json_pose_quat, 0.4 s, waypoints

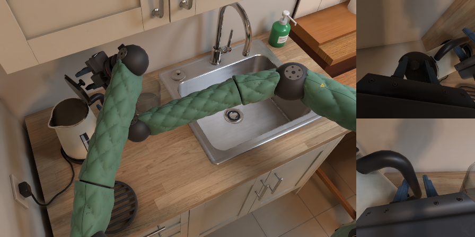R 894 514 1031, 92 27 -29, 29 -96 1, 38. L 869 553 1204, 51 64 -57, -54 -28 -79, 40. Camera 154 572 1930, 52 -24 -82, -44 -90 -1
{"right": {"position": [0.894, 0.514, 1.031], "rotation": [0.083, -0.795, -0.119, -0.588], "gripper": 0.038}, "left": {"position": [0.869, 0.553, 1.204], "rotation": [0.454, -0.793, 0.395, -0.095], "gripper": 0.040}}

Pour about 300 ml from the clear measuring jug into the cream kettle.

{"right": {"position": [0.891, 0.513, 1.031], "rotation": [0.085, -0.796, -0.117, -0.588]}, "left": {"position": [0.868, 0.549, 1.205], "rotation": [0.453, -0.794, 0.395, -0.096]}}
